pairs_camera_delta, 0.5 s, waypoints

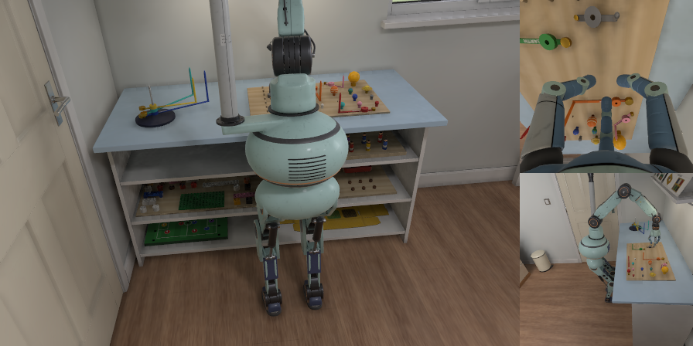R 137 -458 1883, 4 84 54, 46 -49 74, 36, tips 0 -26 146, 23 13 147, -22 13 146. Base. Camera 1536, -5 -84 -54

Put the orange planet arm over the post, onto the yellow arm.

position x=+116 y=+7 z=+50 rotation rx=-0.1 ry=-2.1 rz=-1.5 grip=+1 thumb thumb_x=+0 thumb_y=+0 thumb_z=+0 index index_x=+0 index_y=+1 index_z=+0 middle middle_x=+0 middle_y=+0 middle_z=+0
